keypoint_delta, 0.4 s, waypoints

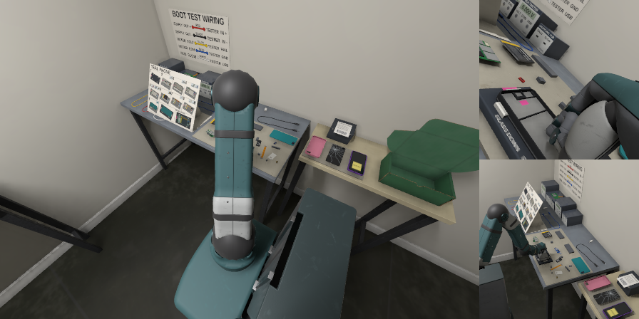R -17 658 663, -5 93 36, 11 -35 93, 0, tips 21 44 80, 17 48 125, 6 43 75. Base. Head -59 50. Camera 1540, 0 77 64, 100 0 0

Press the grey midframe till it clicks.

R500509501500500498500500498t500500500i500499499m500500500 B500500500 E500500
